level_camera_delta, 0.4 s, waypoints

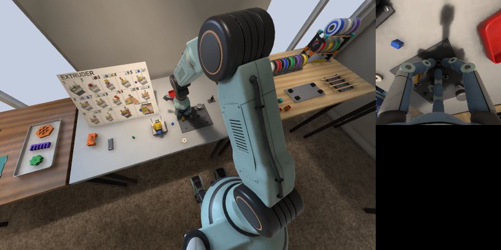R -34 643 441, 0 100 1, 66 -1 75, 17, tips 0 -16 147, 14 8 147, -14 8 147. Base. Head -17 61. Camera 1450, 0 88 48, 100 0 0

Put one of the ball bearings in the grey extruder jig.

R500504500500502500483t500509500i492496500m509495500 B500500500
